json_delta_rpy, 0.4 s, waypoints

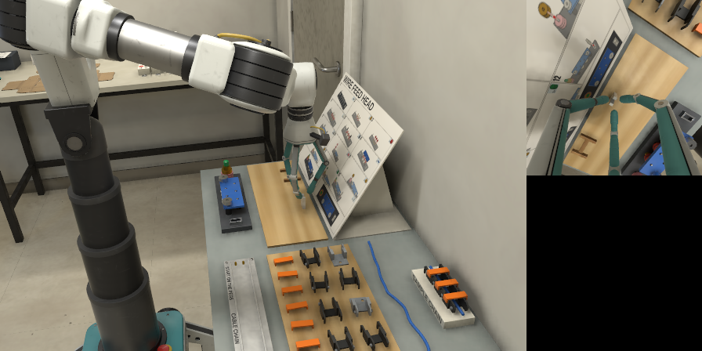R 507 -24 56, 0 0 -100, -100 1 0, 25, tips 0 -19 200, 16 9 200, -16 10 199. Camera 279 -1098 715, 11 87 -49, 99 -15 -5

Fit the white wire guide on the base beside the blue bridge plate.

{"arm": {"position": {"x": 0.1, "y": 0.1, "z": -28.4}, "rotation": {"roll": -0.2, "pitch": -0.4, "yaw": 0.5}, "thumb": {"thumb_x": 0.0, "thumb_y": 0.1, "thumb_z": 0.0}, "index": {"index_x": 0.3, "index_y": 0.0, "index_z": -0.4}, "middle": {"middle_x": 0.2, "middle_y": -0.1, "middle_z": -0.1}}}
